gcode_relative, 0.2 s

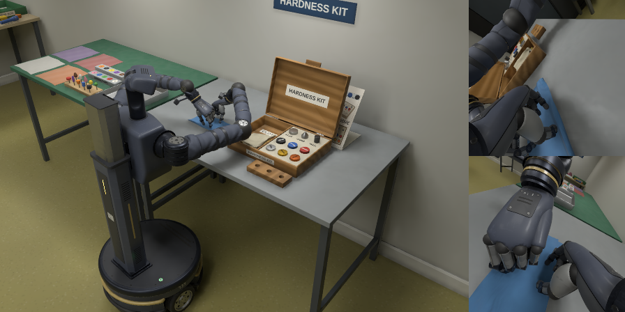R 545 34 16, -21 0 -98, -3 100 1, 21, tips 15 22 125, 15 72 126, 7 44 74, -10 40 66, -22 39 60. L 470 31 15, 21 0 -98, -3 100 -1, 22, tips 15 -21 124, 15 -72 125, 6 -44 74, -10 -41 66, -22 -39 60. Base. Camera -859 -1468 1123, 60 59 -55, 69 -72 -1

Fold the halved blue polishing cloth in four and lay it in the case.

T1 G91 G1 X0.0 Y0.0 Z0.0 A0.0 B-0.1 C0.3 S21.4
T2 G91 G1 X0.0 Y0.0 Z0.0 A0.0 B0.0 C0.0 S21.4
